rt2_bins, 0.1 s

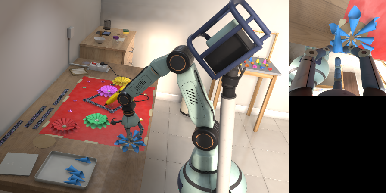R 310 -125 830, -23 -7 -97, -19 -97 12, 32, tips 0 -23 148, 19 12 146, -23 13 147. Base. Camera 218 1137 1722, 4 -89 -45, -99 -11 13

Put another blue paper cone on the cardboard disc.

0 113 110 126 127 129 134 202 128 128 128 128 128 128 128 128 128 128 128 128
